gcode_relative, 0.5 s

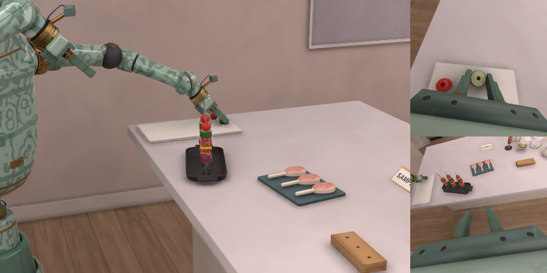R 525 -125 391, 48 52 -70, 74 -68 1, 34. L 529 716 34, 57 42 -71, 60 -80 0, 33. Base. Camera 1447 -1416 734, -40 86 -32, 91 42 -1

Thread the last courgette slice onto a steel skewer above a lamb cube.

T2 G91 G1 X2.7 Y-40.7 Z76.9 A0.1 B0.0 C-1.0 S32.8
